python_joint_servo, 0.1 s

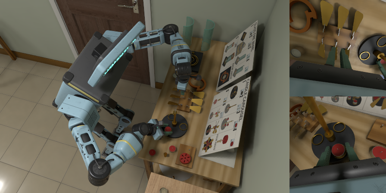R joints -56 134 72 127 -144 41 62, 514 -69 38, 54 54 -64, 71 -71 0, 44. L joints 128 37 -88 101 -87 94 -112, 528 167 104, 4 0 -100, 7 -100 0, 15. Torso joints 321. Base. Camera 706 -661 1311, -26 49 -83, 92 37 -7
right.servo_j([-0.973, 2.337, 1.253, 2.217, -2.521, 0.718, 1.086])
right.gripper.move(0.044)
left.servo_j([2.241, 0.649, -1.529, 1.767, -1.514, 1.637, -1.950])
left.gripper.move(0.015)
torso.move(0.321)
base.move(0.000, 0.000, 0.000)

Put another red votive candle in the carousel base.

right.servo_j([-0.944, 2.308, 1.250, 2.251, -2.495, 0.723, 1.076])
right.gripper.move(0.052)
left.servo_j([2.242, 0.649, -1.528, 1.769, -1.514, 1.637, -1.948])
